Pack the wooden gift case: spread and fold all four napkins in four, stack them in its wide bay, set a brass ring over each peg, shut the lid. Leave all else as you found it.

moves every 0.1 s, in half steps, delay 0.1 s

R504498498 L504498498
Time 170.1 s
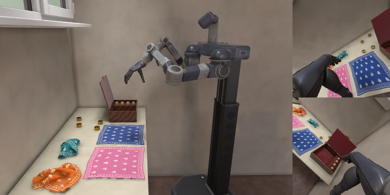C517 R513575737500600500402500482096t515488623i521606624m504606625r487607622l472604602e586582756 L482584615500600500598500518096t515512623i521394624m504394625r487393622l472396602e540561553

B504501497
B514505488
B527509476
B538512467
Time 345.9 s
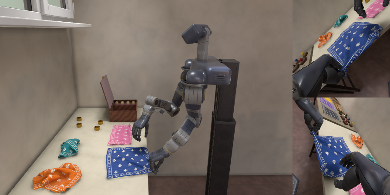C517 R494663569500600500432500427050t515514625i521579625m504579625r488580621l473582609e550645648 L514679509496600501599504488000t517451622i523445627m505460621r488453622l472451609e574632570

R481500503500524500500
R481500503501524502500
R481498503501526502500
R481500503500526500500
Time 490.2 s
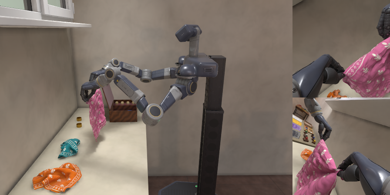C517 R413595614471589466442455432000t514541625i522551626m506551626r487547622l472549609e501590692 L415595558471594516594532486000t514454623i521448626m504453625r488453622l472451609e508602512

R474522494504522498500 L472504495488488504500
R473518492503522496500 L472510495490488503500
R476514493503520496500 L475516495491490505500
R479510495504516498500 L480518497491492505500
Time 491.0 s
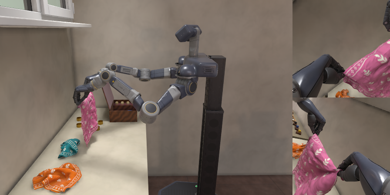C517 R404600612467591476426459446000t514542625i522551626m506551626r487547622l472549609e499587685 L405600555466594503594534493000t514454623i521448626m504453625r488453622l472451609e505601515

hold
hold
R503500501
hold
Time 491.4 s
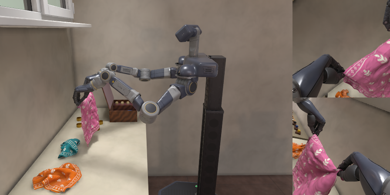C517 R404600612467591476426459446000t514542625i522551626m506551626r487547622l472549609e499587685 L405600555466594503594534493000t514454623i521448626m504453625r488453622l472451609e505601515

hold
L505498502
hold
hold
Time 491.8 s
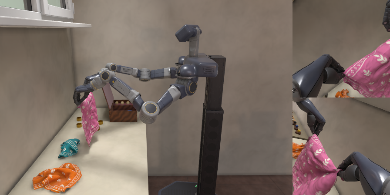C517 R404601612467591476427459446000t514542625i522551626m506551626r487547622l472549609e499587685 L405601555466594503594534493000t514454623i521448626m504453625r488453622l472451609e505601515

L503496501
hold
hold
hold
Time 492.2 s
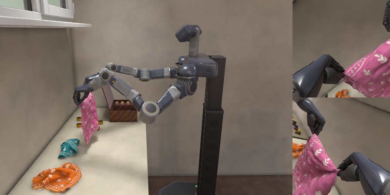C517 R404601612467591476427459446000t514542625i522551626m506551626r487547622l472549609e499587685 L405600555466594503594534493000t514454623i521448626m504453625r488453622l472451609e505601515

hold
hold
hold
hold
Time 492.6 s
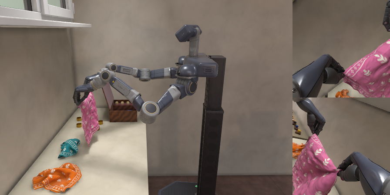C517 R404601612467591476427459446000t514542625i522551626m506551626r487547622l472549609e499587685 L405600555466594503594534493000t514454623i521448626m504453625r488453622l472451609e505601515

hold
hold
hold
hold
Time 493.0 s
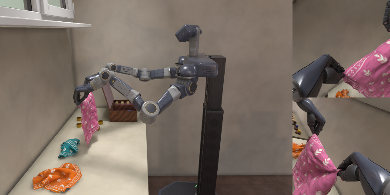C517 R404601612467591476427459446000t514542625i522551626m506551626r487547622l472549609e499587685 L405600555466594503594534493000t514454623i521448626m504453625r488453622l472451609e505601515

hold
hold
hold
hold
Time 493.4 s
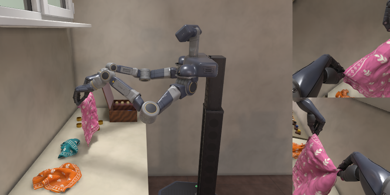C517 R404601612467591476427459446000t514542625i522551626m506551626r487547622l472549609e499587685 L405600555466594503594534493000t514454623i521448626m504453625r488453622l472451609e505601515

hold
hold
hold
hold
hold
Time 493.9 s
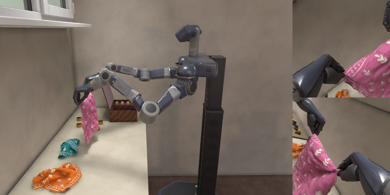C517 R404601612467591476427459446000t514542625i522551626m506551626r487547622l472549609e499587685 L405600555466594503594534493000t514454623i521448626m504453625r488453622l472451609e505601515

hold
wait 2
Le492514515
Re499492498 Le487534534
R504498503 Le484544547
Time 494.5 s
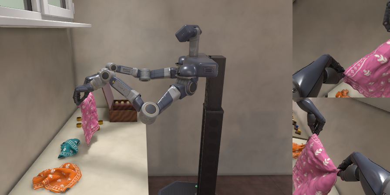C517 R404601612467591476427459446000t514542625i522551626m506551626r487547622l472549609e499586685 L405600555466594503594534493000t514454623i521448626m504453625r488453622l472451609e504604518

Le484542551
R504498503500500500500 Le485538553
L504498503498498501500e486534555
Le486530555
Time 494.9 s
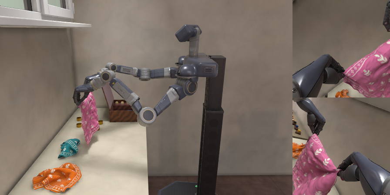C517 R404601612467591476426459446000t514542625i522551626m506551626r487547622l472549609e499586686 L405600555466594503594534493000t514454623i521448626m504453625r488453622l472451609e502613529

Le487524557
Le487520557
Le489514551
hold
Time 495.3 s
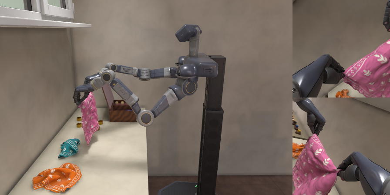C517 R404601612467591476426459446000t514542625i522551626m506551626r487547622l472549609e499586686 L405600555466594502594534494000t514454623i521448626m504453625r488453622l472451609e499618540

hold
hold
hold
L503498501
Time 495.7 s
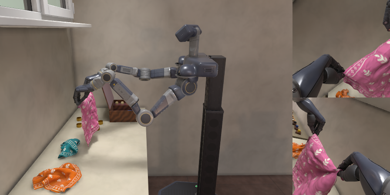C517 R404601612467591476426459446000t514542625i522551626m506551626r487547622l472549609e499586686 L405600555466594502594534494000t514454623i521448626m504453625r488453622l472451609e499618541

hold
R504498503500502500500
R503500501500504500500 L503500501
R504502500500508500500 L503502501
R506506499502514499500 L505506502
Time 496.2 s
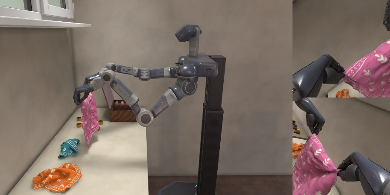C517 R404601612467591477425459448000t514542625i522551626m506551626r487547622l472549609e499586686 L405601555466594502594534494000t514454623i521448626m504453625r488453622l472451609e499618541

R507508501502518499500 L505508502
R509508500499522498500 L507508501
R509510500501524497500 L510510502
R511512499502524499500 L510512502
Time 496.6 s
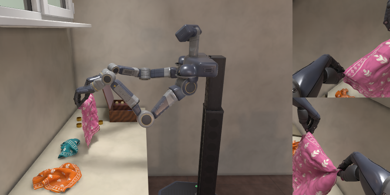C517 R405603612465592483417461460000t514542625i522551626m506551626r487547622l472549609e499585686 L406603555466594502594534494000t514454623i521448626m504453625r488453622l472451609e501621541

R512510498502524499500 L510510502
R512512498501524497500 L512510501
R513512500501524497500 L513512502
R513512500499524498500e498498488 L513512502
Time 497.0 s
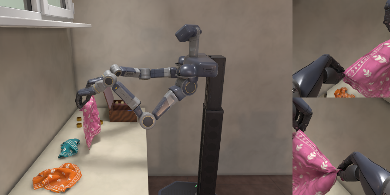C517 R407606612464593491411462476000t514542625i522551626m506551626r487547622l472549609e498585684 L408606555466594502594535494000t514454623i521448626m504453625r488453622l472451609e503623541

R513510500499524498500e497492486 L513510502
R516510500501524497500e498498483 L514510501499500498500
R518510500501524497500e495498478 L519510501
R519512501501524497500e498502479 L521512500501500497500
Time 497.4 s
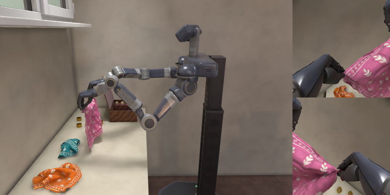C517 R410609612464593497407464492000t515542625i522551626m506551626r487547622l472549609e497584680 L411609555466594502594534494000t514454623i521448626m504453625r488453622l472451609e505626541

R521510500502524499500e498500479 L522512502
R523512501499524498500 L522510502499500498500
R527514499499522498500 L526516502
R528516501501524497500 L527514504501500497500
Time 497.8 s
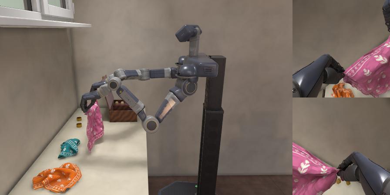C517 R415612612465594504407465511000t515542625i522551626m506551626r487547622l472549609e497584676 L416612555468595502594532494000t514454623i521448626m504453625r488453622l472451609e508629542

R532520501501524497500 L531520504500500496500
R535524502500524496500 L535522502
R541530501500522496500 L541528501499500498500
R546536501498522496500 L547534502500500496500
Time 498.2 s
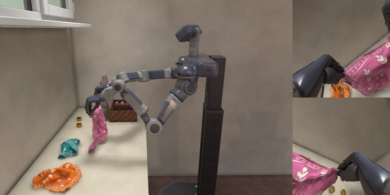C517 R422618612469595509409467525000t515542625i522552626m506551626r487547622l472549609e497587672 L423617555469595502595531494000t514454623i521448626m504453625r488453622l472451609e514634542

R548538501498522496500 L549538503
R551540502500518496500e502516492 L551540502500500496500
R549542503500514496500 L551542502
R549542503498510496500 L549542503498500496500
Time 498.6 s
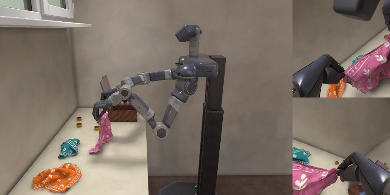C517 R432627612472595512412470538000t515542625i522552626m506551626r487547622l472549609e497591670 L434627555472596502596528494000t514454623i521448626m504453625r488453622l472451609e524642545

R549542503498508496500 L548542504
R548544504 L547544502501500497500
R547546502499504498500 L547544502501500497500
R547546502498504496500 L547544502500500496500
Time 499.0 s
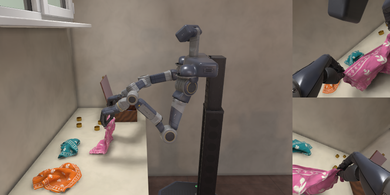C517 R442637612475596512414472542000t515542625i522552626m506551626r487547622l472549609e499598671 L444636556474596502596526494000t514454623i521448626m504453625r488453622l472451609e537648549

R547544502e507522505 L548544501
R547544502500502496500 L548546501
R547544502500500496500 L547544502499500498500
R548546501498498496500 L547544502498500496500
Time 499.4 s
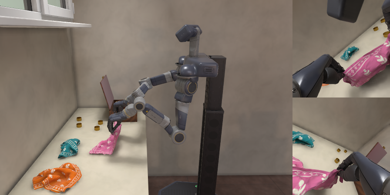C517 R452647612477597512413475543000t515543625i522552626m506551626r487547622l472549609e501604672 L454647556476597502597525494000t514454623i521448626m504453625r488453622l472451609e551652556

R547546502 L547544502500500496500
R548544504498496496500 L547546502
R547544502498494496500e514524513 L547544502499500498500
R548544501498494496500e513522511 L548544501498500496500
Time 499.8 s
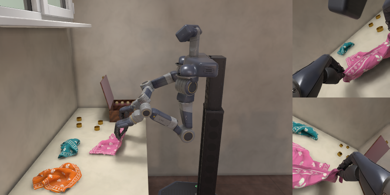C517 R462657613479597510412477541000t515543625i522552626m506551626r487547622l472549609e504611675 L464657556478597501597522493000t514454623i521448626m504453625r488453622l472451609e565652565

R547544502498494496500e515524510 L547544500
R547546502498492496500e516526512 L547546502500500496500
R548544501498490496500e516524514 L547544502
R549544503498490496500e516522514 L548544501500500496500
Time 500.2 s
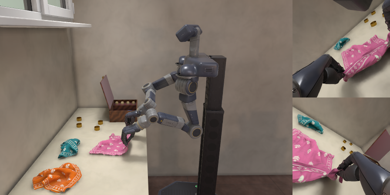C517 R472667613481598507409480536000t515543625i522552626m506551626r487547622l472549609e508616678 L474667556480598501598520493000t514454623i521448626m504453625r488453622l472451609e578649573

R547542502499490494500 L548540501500500496500
R542534502499490494500 L544534501499500494500
R537526501499492494500 L537528501499500494500
R528520501497496495500 L528520501500500496500
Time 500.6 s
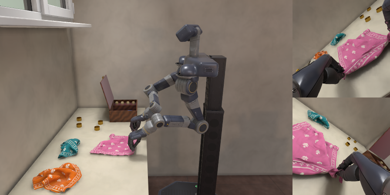C517 R482675613485599505406484529000t515543625i522552626m506551626r487547622l472549609e511620680 L483675556484599501598516493000t514454623i521448626m504453625r488453622l472451609e586645579

R519512501498498496500 L519512501500500496500
L509504500
hold
hold
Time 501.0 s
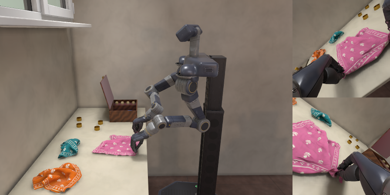C517 R484676613486599504405486529000t515543625i522552626m506551626r487547622l472549609e512621681 L485676556486599501599514493000t514454623i521448626m504453625r488453622l472451609e588644580

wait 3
R500500500 L500500500
hold
hold
R502498499
hold
R504498500
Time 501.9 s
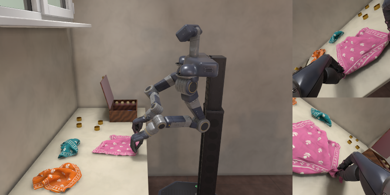C517 R484676613486599504405486529000t515543625i522552626m506551626r487547622l472549609e512621681 L485676556486599501599514493000t514454623i521448626m504453625r488453622l472451609e588644580

R509500500499498498500 L504500500
R516500500
R523500501500496496500 L505500502499500498500
R530502500499496494500e500500504 L507500501
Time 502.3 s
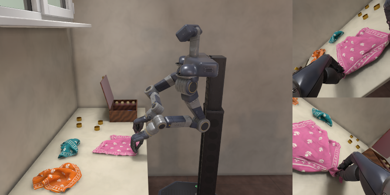C517 R487677613488599503405488527000t515543625i522552626m506551626r487547622l472549609e512622682 L485677556487599500599513493000t514454623i521448626m504453625r488453622l472451609e588644580

R533502498499494494500 L509500500501500497500
R536502499499494494500 L509500500
R534502500499496494500 L507500501499500498500
R529502498497496495500 L507500501499500498500
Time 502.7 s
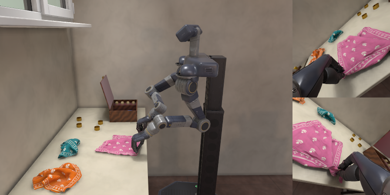C517 R494677613493600502403492524000t515543625i522552626m506551626r487547622l472549609e513623683 L487677556488599501599512493000t514454623i521448626m504453625r488453622l472451609e588644581

R521500498498496496500 L504500500
R513500500
R507500501
hold
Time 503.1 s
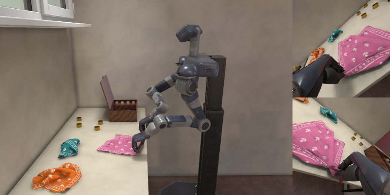C517 R497678612494600501403494522000t515543625i522552626m506551626r487547622l472549609e514623683 L487677556489599501599511493000t514454623i521448626m504453625r488453622l472451609e588644581

hold
Rt505537479i496476489m499489494r500502500l500501500 Lt506468481i497523489m501509495r500499500l500499500
Rt503518490i498491495m499500497r500509501l497509502 Lt504486492i499509496m500497499r499491501l497491501
Rt501490499i499513501m498511499r500518501l497520501 Lt501513500i500489500m499480501r499482501l498482501
Rt500477500i500522500m499522500r499525500l500524500 Lt501527502i499478500m499475501r500479500l500476500
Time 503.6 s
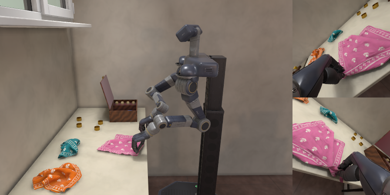C517 R497678612494600501403494522000t514543623i522555626m505554624r487555622l470557611e514623683 L487677556489599501599511493000t514454622i522447626m504448625r487445622l470443610e588644581

Rt501473501i499522499m499522501r500520500 Lt501531503i499479500m500482501r501480499l501483500
Rt500480500i499514498r500512499l501509499 Lt500521501i499484499m501488500l501491499
Rt500493500i499505499m500505500l501505499 Lt500507500i500495499l501495499
Lr500498500
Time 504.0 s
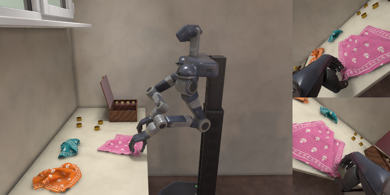C517 R497678612494600501403494522042t515518624i521575625m504575626r487575622l471575609e514623683 L487677556489599501599511493041t515482624i521425625m504427626r488425621l471426609e588644581

Ri500499501 Lt500498500
Rt500501500i500499500
Lt500499500
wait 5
R505488502499498498500t500494500i500506500m500506500r500506500l501505500 L502490499499500498500t500506500i500495500m500494500r500494500l501495500
R506476503 L503478496500500496500
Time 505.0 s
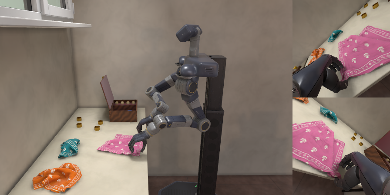C517 R497677613495600501402495521042t515518624i521575625m504576626r487576621l472578609e514623683 L487676556489599500599511493042t515482624i521424625m504425626r488424622l472423609e588644581

R506462506499496498500t500495500l500505500e489482506 L502462495500500496500l500495500
R503452505501494497500l500502500 L497452495500500496500
R490446503501494497500 L483448498499500494500
R474448498499496498500 L463448499499500494500l500499500
